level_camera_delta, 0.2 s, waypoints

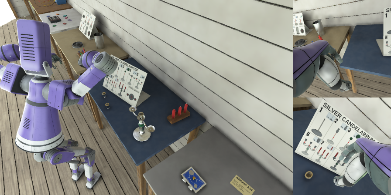R -337 794 1037, 0 100 -1, 71 0 71, 46, tips 15 16 124, 24 77 125, 6 78 125, -10 41 66. L -730 782 1195, 32 94 -11, -35 1 -94, 37, tips 15 -11 124, 15 -82 125, 6 -44 74, -10 -40 66. Base. Camera 1035, -1 70 72, 100 1 0

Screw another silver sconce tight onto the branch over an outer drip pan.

R487528517501482500500t500500500i500500500r500500500 L500500500500500500500t500500500i500500500m500500500r500499499 B500500500
